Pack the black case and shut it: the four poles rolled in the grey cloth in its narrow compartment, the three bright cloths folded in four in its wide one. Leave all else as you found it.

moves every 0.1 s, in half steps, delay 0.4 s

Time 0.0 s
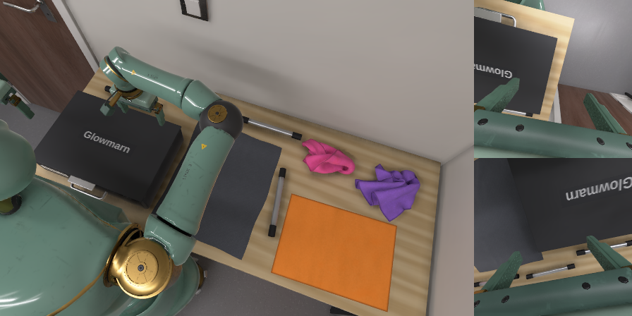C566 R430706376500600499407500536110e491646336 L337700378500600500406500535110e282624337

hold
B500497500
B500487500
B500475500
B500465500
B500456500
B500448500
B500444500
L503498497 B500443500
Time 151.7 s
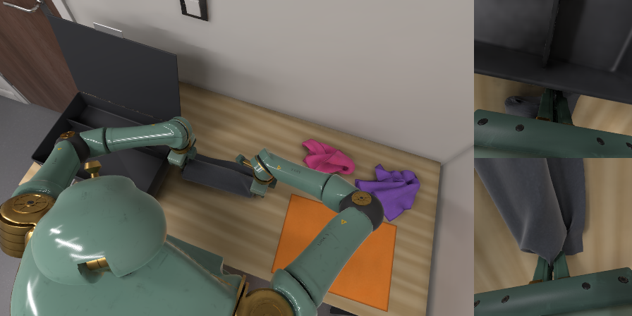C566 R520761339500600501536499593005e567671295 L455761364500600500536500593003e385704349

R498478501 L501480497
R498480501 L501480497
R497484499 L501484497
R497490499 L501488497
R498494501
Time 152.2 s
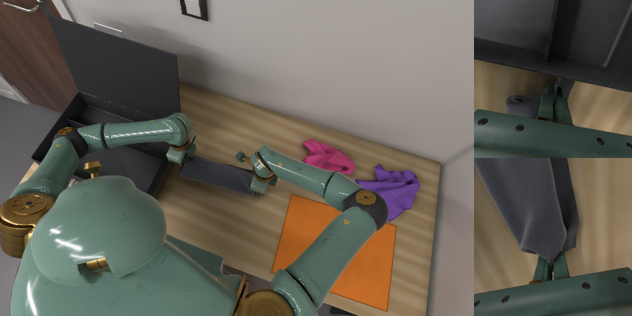C566 R520755339500600501536499593005e568668295 L456756364500600500536500593003e385701350

hold
hold
hold
hold
hold
hold
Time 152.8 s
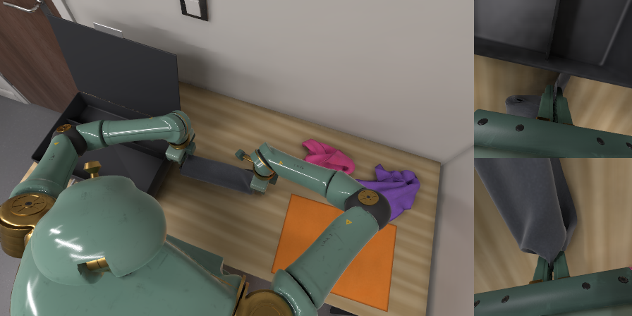C566 R520752339500600500536499593005e568666295 L456753364500600500536500593003e385699352

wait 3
R497492499 L502492499
R497484499 L502484499
R497470499 L502470499
R497458497 L501458497
R496450495 L502450499
R494446496 L502448499
R497446497 L502446499
R496446495 L502444499
R496444495 L502444499
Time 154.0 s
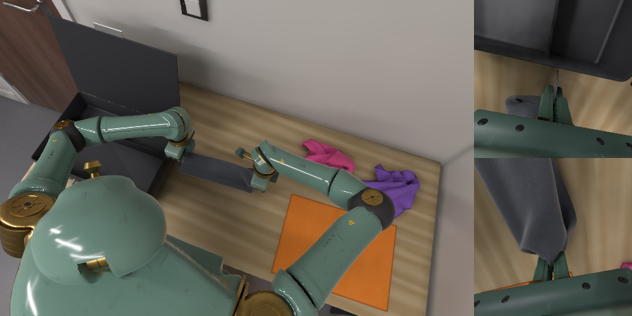C566 R519745339500600501536499593005e570661293 L456746364500600500536500593003e384694354

R494444496 L502446499
R494448496 L502450499e506472511
R497454497 L502454499
R497466497 L501466497
R497478499 L501478497
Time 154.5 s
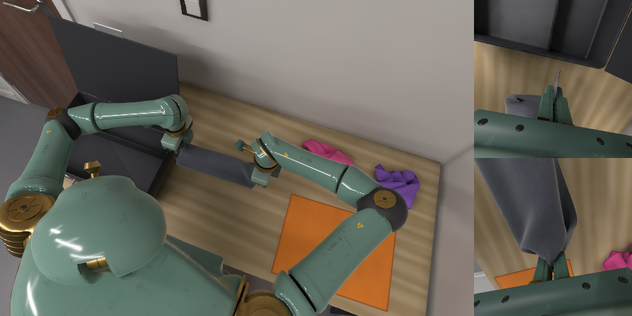C566 R519731337500600501536499593005e571653291 L456731364500600500536500593003e385684359

R497488499 L501488497
hold
hold
hold
hold
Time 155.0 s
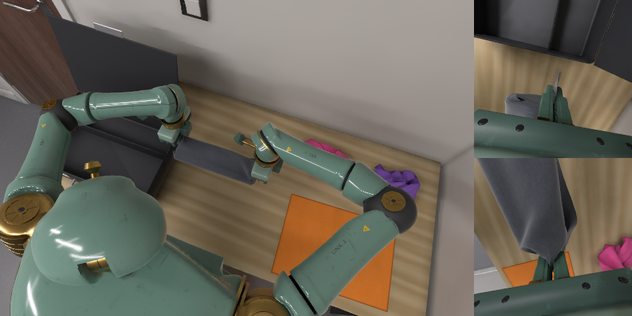C566 R518722337501600500536499593005e571649290 L456723365500600500536500593003e385680360

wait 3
B500501500
B500502500
B500502500
B500502500
B500503500
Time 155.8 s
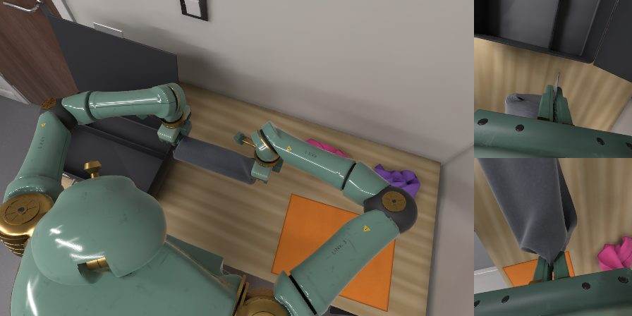C566 R518722337501600500536500593005e571648290 L456722365500600500536500593003e385679360

B500503500
B500504500
B500504500
B500504500
B500504500
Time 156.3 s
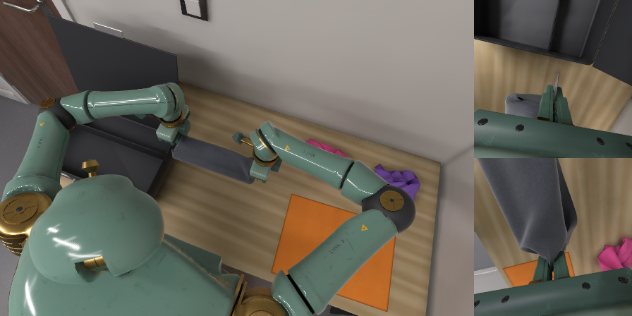C566 R517722337500600500536500593005e570648291 L455722365500600500536500593003e384679361

B500504500
B500505500
B500505500
B500505500
B500505500
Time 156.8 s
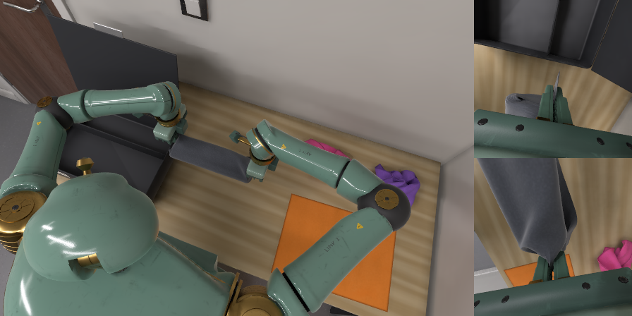C566 R515722338501600500536500593005e568648291 L453722366500600500536500593003e382679361

B500506500
B500506500
B500505500
B500505500
B500505500
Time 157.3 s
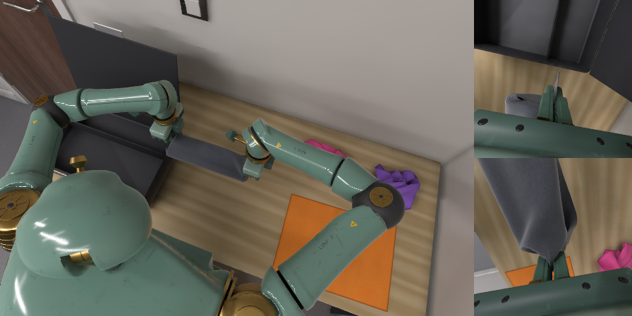C566 R513722339501600500536500593005e566648292 L450722367500600500536500593003e379679362

B500505500
B500505500
B500505500
B500505500
B500504500
